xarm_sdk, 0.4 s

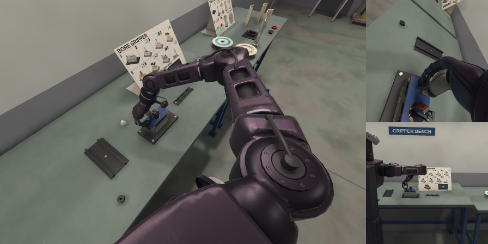R 484 -121 100, -1 -11 -99, 9 99 -11, 22, tips 12 19 105, 20 54 106, 5 54 106, -8 34 56, -18 33 50. Base. Camera 108 -45 617, 45 -33 -83, -60 -80 0
arm.set_servo_cartesian([483.8, -120.5, 100.1, -173.6, 0.1, 174.6])
arm.set_gripper_position(237)
arm.move_thumb(12.0, 18.9, 105.0)
arm.move_index(20.2, 53.8, 105.8)
arm.move_middle(5.5, 54.0, 105.9)
arm.move_ring(-8.2, 34.1, 55.6)
arm.move_little(-17.9, 32.9, 50.4)
base.move(0.0, 0.0, 0.0)

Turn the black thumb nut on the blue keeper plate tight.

arm.set_servo_cartesian([484.5, -121.7, 100.0, -173.7, 0.0, 133.4])
arm.set_gripper_position(53)
arm.move_thumb(14.0, 37.9, 99.8)
arm.move_index(18.5, 46.8, 102.9)
arm.move_middle(4.5, 44.3, 101.8)
arm.move_ring(-8.2, 34.1, 52.6)
arm.move_little(-17.0, 32.9, 47.8)
base.move(0.0, 0.1, 0.0)
